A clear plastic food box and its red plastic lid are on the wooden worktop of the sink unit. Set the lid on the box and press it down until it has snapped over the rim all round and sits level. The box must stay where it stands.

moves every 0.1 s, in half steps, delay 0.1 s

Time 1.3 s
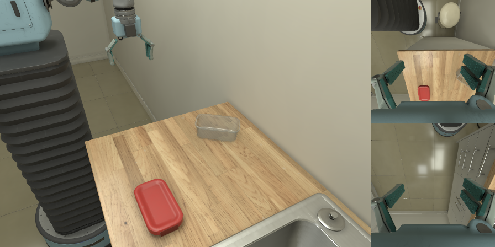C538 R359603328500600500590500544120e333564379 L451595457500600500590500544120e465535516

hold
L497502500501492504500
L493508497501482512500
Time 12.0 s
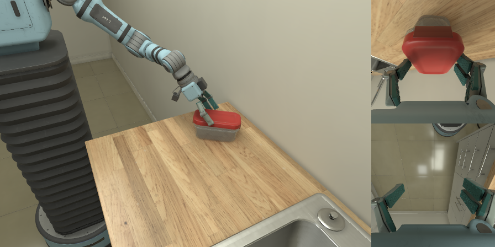C538 R359603328500600500590500544120e333564379 L522637435559578481516512598097e452595494

L497504485506502498500
L497504490512502499500
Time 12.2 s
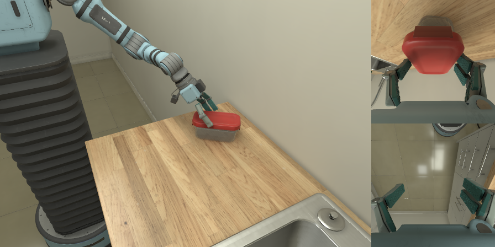C538 R359603328500600500590500544120e333564379 L521637433560578482516510598097e451596492

L498506494513500498500
L499508496513500498500
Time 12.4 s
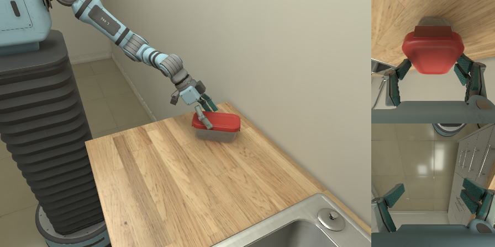C538 R359603328500600500590500544120e333564379 L521638433560578485517506598097e450597489

L503510500509500499500
L506508505504500499500
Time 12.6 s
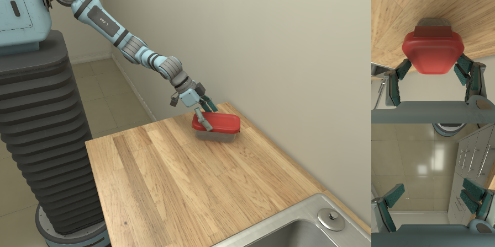C538 R359603328500600500590500544120e333564379 L521639433561579488517502599097e449597487

L505504507502500499500
hold
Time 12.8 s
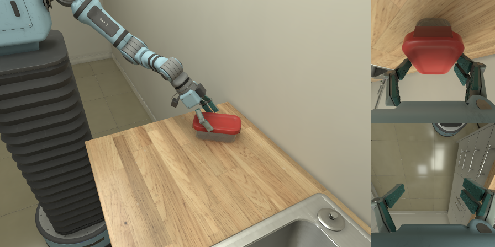C538 R359603328500600500590500544120e333564379 L522639433560579489517501599097e449597486

hold
hold
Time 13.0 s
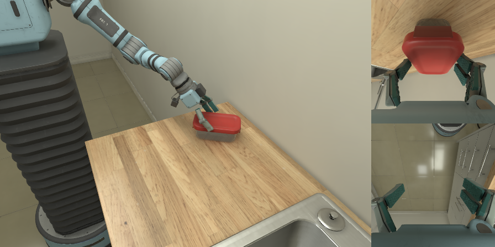C538 R359603328500600500590500544120e333564379 L522639433561579489517501599097e449597487

L500502500500500500513
hold
hold
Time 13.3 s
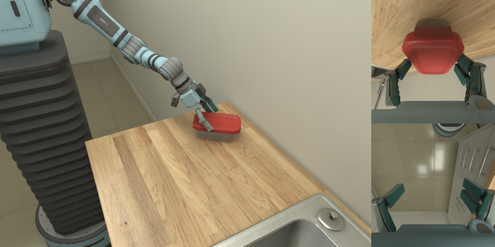C538 R359603328500600500590500544120e333564379 L522639433561579489517501599103e449597487

hold
L500494500
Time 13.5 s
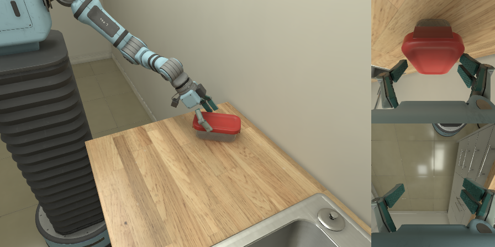C538 R359603328500600500590500544120e333564379 L522640433561579489517501599110e449597487

L506470498
L517446496500500500470
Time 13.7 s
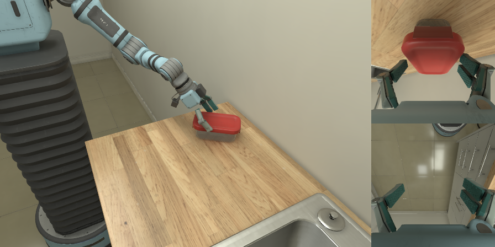C538 R359603328500600500590500544120e333564379 L522639433561579489517501599110e450597487

L530450494
L535470490500500500460
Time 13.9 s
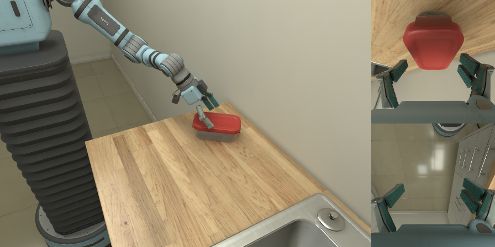C538 R359603328500600500590500544120e333564379 L524632433561579489517501599102e452594485

L524492493500500500460
L510504497500500497460
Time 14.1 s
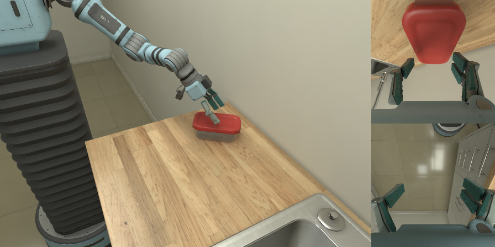C538 R359603328500600500590500544120e333564379 L528630432560579489517501599065e453592482

L501510502500500497460
L498512501500498500460
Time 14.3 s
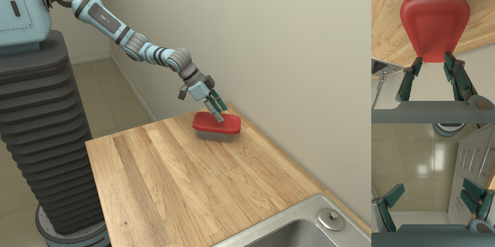C538 R359603328500600500590500544120e333564379 L528631432561579489517501599044e453592482

L498514501500498500474
L500516500
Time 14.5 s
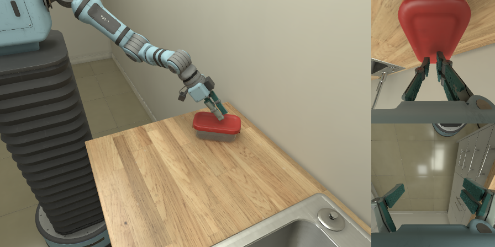C538 R359603328500600500590500544120e333564379 L528632432561579489516501599005e453593482

L500520500
L500520500
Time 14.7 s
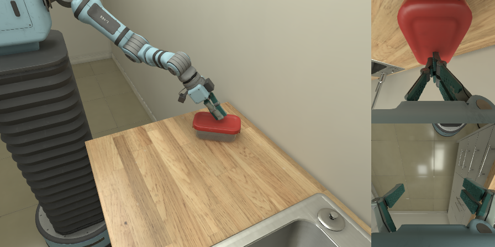C538 R359603328500600500590500544120e333564379 L528634432561578490516501599000e452593482

L498520501
L498526501
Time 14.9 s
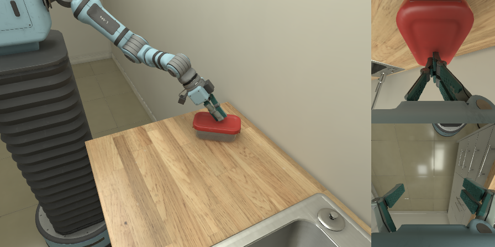C538 R358603328500600500590500544120e333564379 L528635432562578489516501599000e452594481

hold
L500522500
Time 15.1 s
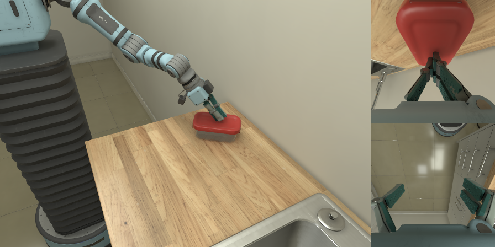C538 R358603328500600500590500544120e333564379 L528635432563577489516501599000e452594481

L500512500
L500504500
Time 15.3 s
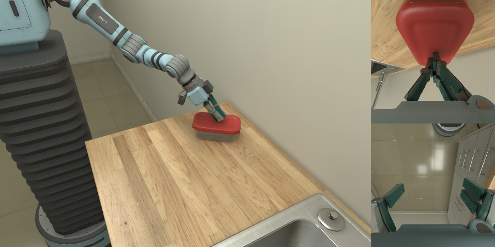C538 R358603328500600500590500544120e333564379 L528635432563577489516501599000e452594481

L500502500
hold
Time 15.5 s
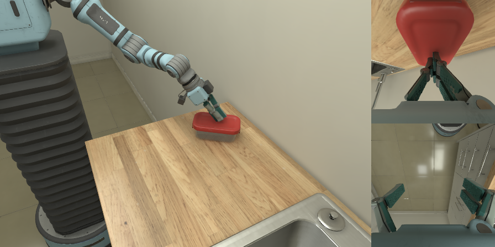C538 R359603328500600500590500544120e333564379 L528635432562578490516500599000e452594482

hold
L500494500
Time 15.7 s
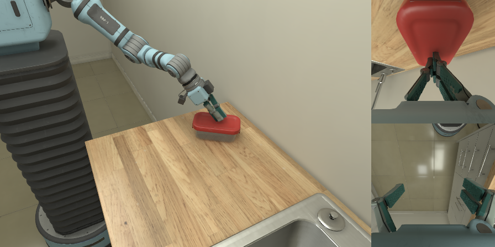C538 R359603328500600500590500544120e333564379 L528635432561578490516500599000e452594482

L500484500500500500540
L496464501500500500540
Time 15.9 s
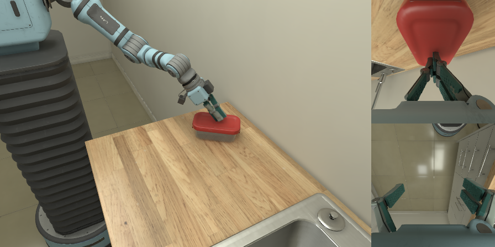C538 R359603328500600500590500544120e333564379 L528634432561578490516500599000e452593482

L488448504500500500540
L475436506500500500540
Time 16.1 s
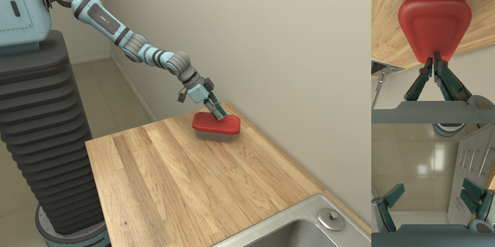C538 R359603328500600500590500544120e333564379 L528630432561578490516500599017e453593483

L466434507500500500540
L462442505500500500540
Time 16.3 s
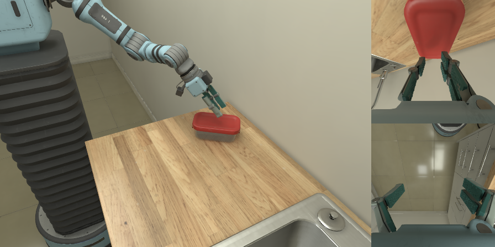C538 R359603328500600500590500544120e333564379 L525623432562578489516501599053e454592486

L465452506501500502540
L472468505501500502540
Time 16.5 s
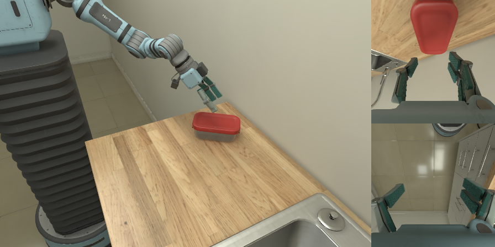C538 R359603328500600500590500544120e333564379 L521618433562578489516501599080e455591487

L481478504
L491490501
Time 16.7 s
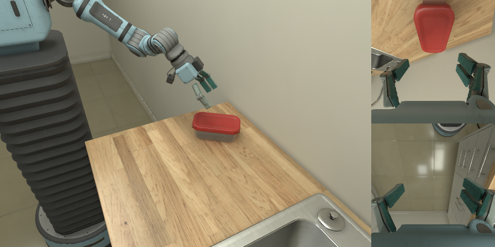C538 R359603328500600500590500544120e333564379 L518614433562578489516500599118e456590489

hold
hold
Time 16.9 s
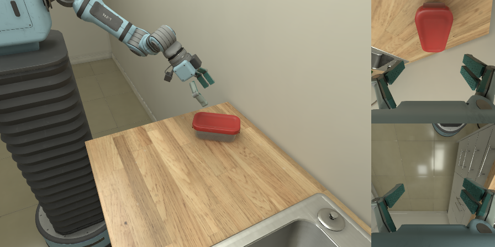C538 R359603328500600500590500544120e333564379 L517613433562578489516500599120e456590489

hold
hold
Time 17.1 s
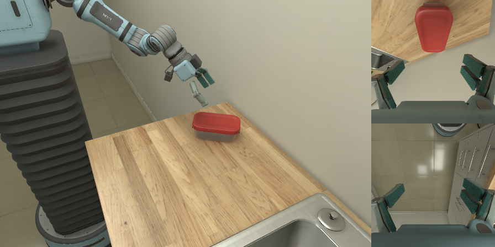C538 R359603328500600500590500544120e333564379 L517613433561578490516500599120e456590489

hold
hold
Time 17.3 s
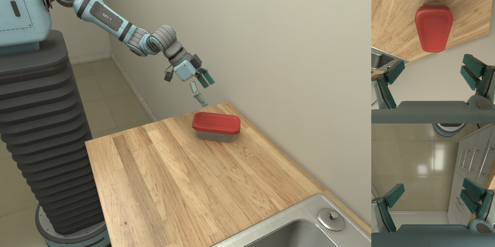C538 R359603328500600500590500544120e333564379 L517613433561578490516500599120e456590489

hold
hold
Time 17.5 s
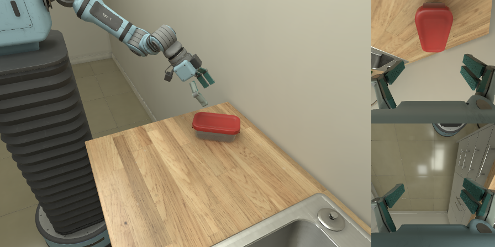C538 R359603328500600500590500544120e333564379 L517613433561578490516500599120e456590489

hold
hold
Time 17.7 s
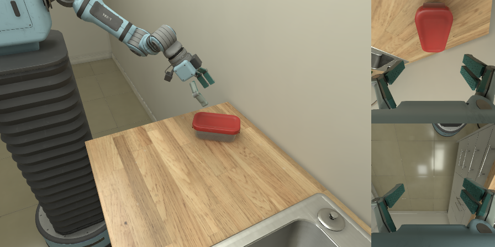C538 R359603328500600500590500544120e333564379 L517613433561578490516500599120e456590489

done
